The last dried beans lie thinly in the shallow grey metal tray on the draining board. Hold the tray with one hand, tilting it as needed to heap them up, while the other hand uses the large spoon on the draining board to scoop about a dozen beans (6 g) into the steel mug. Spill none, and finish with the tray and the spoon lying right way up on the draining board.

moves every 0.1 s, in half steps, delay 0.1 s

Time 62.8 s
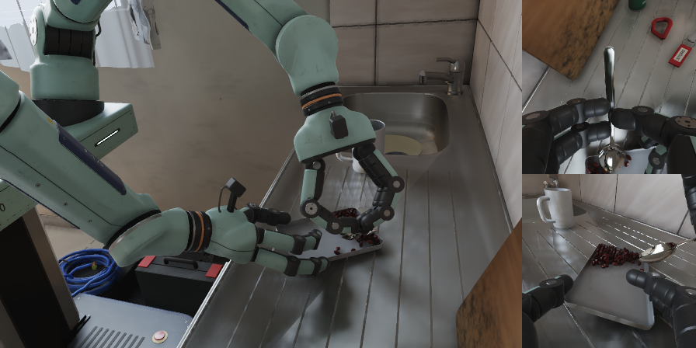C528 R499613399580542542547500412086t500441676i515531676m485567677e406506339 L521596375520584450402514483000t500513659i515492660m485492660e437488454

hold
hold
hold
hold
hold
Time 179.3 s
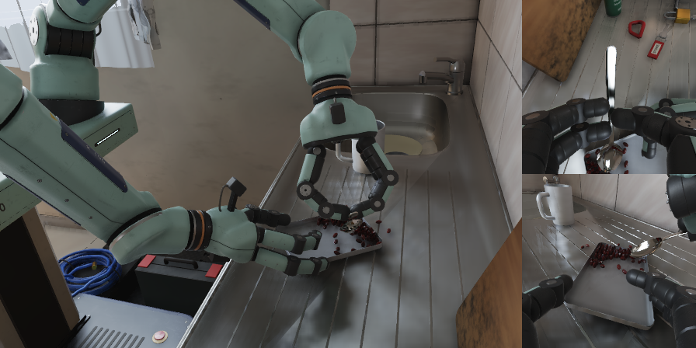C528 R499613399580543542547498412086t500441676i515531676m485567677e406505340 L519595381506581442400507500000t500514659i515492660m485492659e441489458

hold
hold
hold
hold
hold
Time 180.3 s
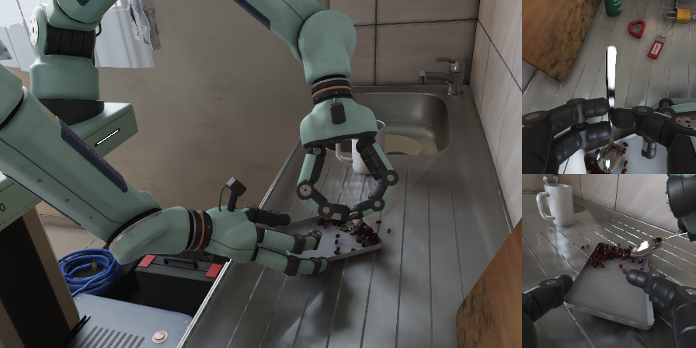C528 R499613399580543542547498412086t500441676i515531676m485567677e406505340 L519595381506581442400507500000t500514659i515492660m485492659e441489458

hold
hold
hold
hold
R495500504503500501500 L499500503502500499500
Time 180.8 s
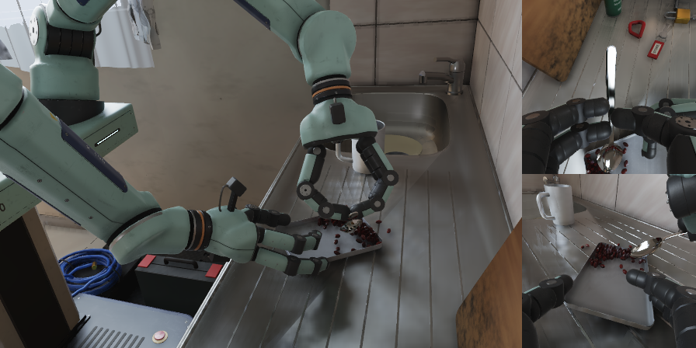C528 R499613399580543542547498412086t500441676i515531676m485567677e406505340 L519595381506581442400507500000t500514659i515492660m485492659e441489458

R495498504505500502500 L498504501504500500500
R496496502510500502500 L498514492512502503500
R496494502512500503500 L498524487520502504500
R497494499516500506500 L491528491518502500500
R498492501516500506500 L488522499513504494500
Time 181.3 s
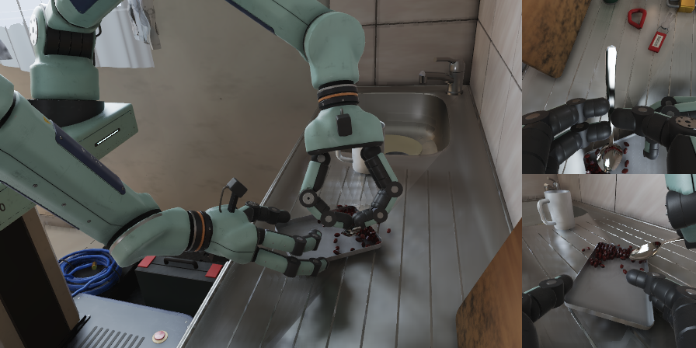C528 R499612399579542545547507412086t500441676i515531676m485567677e404506337 L519599379503588452400505502000t500514659i515492660m485492659e439496451

R496492502513500505500 L488514512505506487500
R495494504511500504500 L484508521502510481500
R495496503507500501500 L484502530500512478500
R495498504 L483500533499514476500
L482502536499516476500e517508512
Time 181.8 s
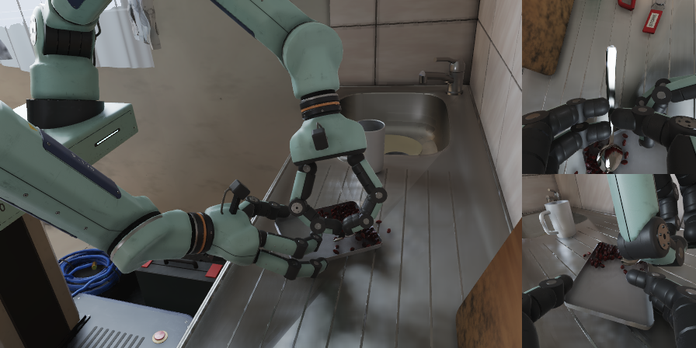C528 R499611398578540548546514413086t500441676i515531676m485567677e402507334 L516601384513587453403521512000t500514659i515492660m485492659e436487453

L481502534503518479500e519512511
L480502532502518481500e522516514
L480502532503518483500e526518516
L484502535503514488500e527522514
L484500532503510492500e524522508
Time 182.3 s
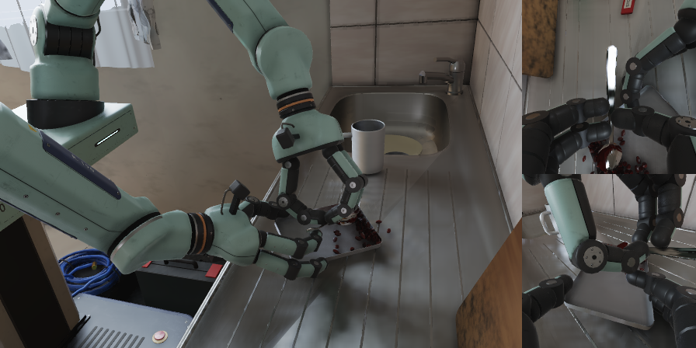C528 R499611398578540548546514413086t500441676i515531676m485567677e402508334 L512602392520586453411536528000t500514659i515492660m485492659e437479463

L486500531502506495500e521524503
L487498528501504497500e519526498
L492500520502504499500e516532483
L495500509503502501500e513540467
L498502501508504507500i500500501m500504498e502552439
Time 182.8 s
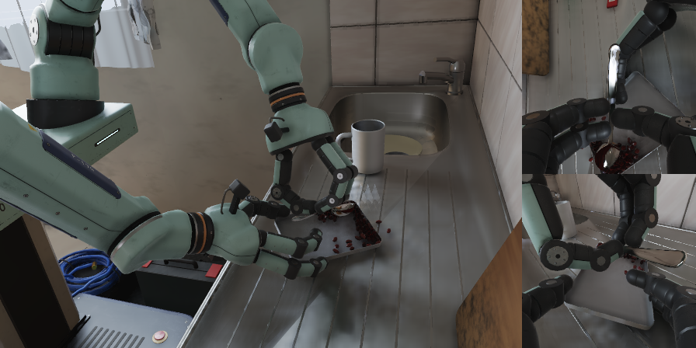C528 R499611399578540548546514413086t500441676i515531676m485567677e402508334 L510601398520586453413538533000t500514659i515492660m485492660e437476467

L501502497516506514500
L501500493521506516500
L500500491522506518500
L502500490522508518500
L503498492522510518500
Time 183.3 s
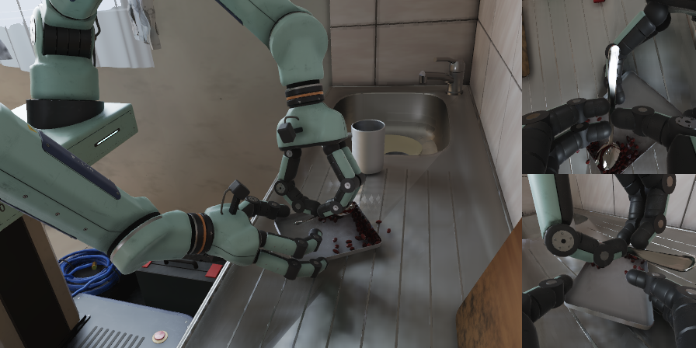C528 R499611398578540548546515413086t500440676i515531676m485567677e402508334 L510602396505594466412520542000t500514659i515492660m485492660e433483454

L499496489521510516500
L494500496519508517500
L485500501519508515500
L482494509518508514500
L474496515518508514500
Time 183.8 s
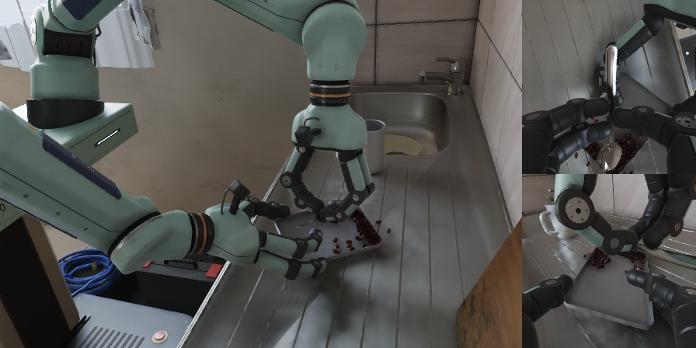C528 R500611398578540548546514413086t500440676i515531676m485567677e402508334 L510599393490598484415500552000t500514659i515492661m485492660e436498446

L471502523517506512500
L470512530514502511500
L471522536
R496502506497500499500
R496504506495500498500 L471532541506496508500
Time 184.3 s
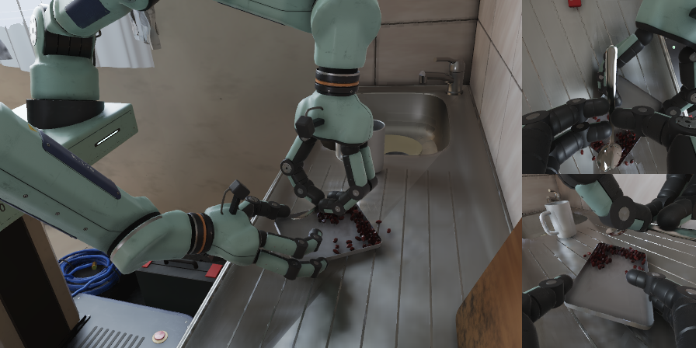C528 R499611398578540548546514412086t500440676i515531676m485567677e402508334 L510594391486599492418493557000t500514659i515492661m485492660e438506445

R496506506489500496500 L472530538
R495508507487498495500
R495508507484498494500 L473530535
R495508507487500495500
R496506506488500497500
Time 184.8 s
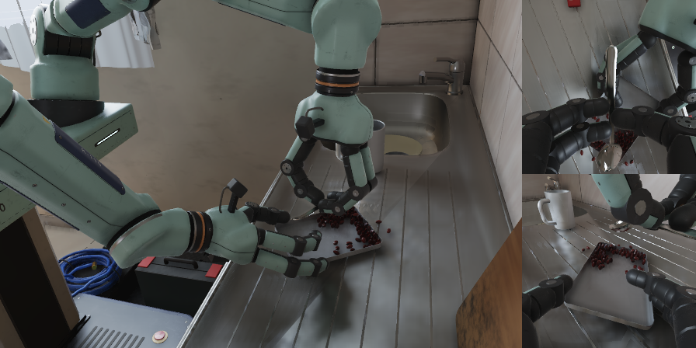C528 R499613399579543543547501412086t500440676i515531676m485567677e405505340 L510594391486599491418493557000t500514659i515492661m485493660e439506445

R496504506492500497500 L472528538505496506500
R498502505495500498500
R495502504e511526499 L473528535
hold
hold
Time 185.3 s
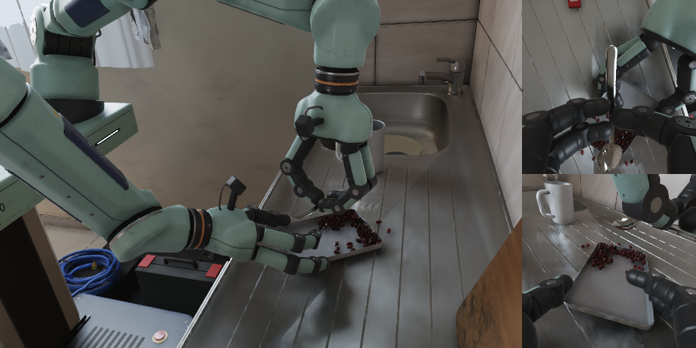C528 R499613399580544541547496412086t500441676i515531676m485567677e407504342 L510594391486599491418494557000t500514659i515492661m485493660e438505445

hold
hold
hold
hold
hold
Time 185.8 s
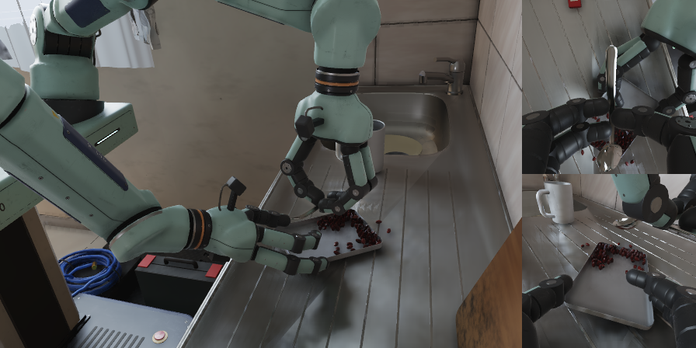C528 R499613399580544541547496412086t500441676i515531676m485567677e407504341 L510594391486599491418494557000t500514659i515492661m485493660e438505445

hold
hold
hold
hold
hold
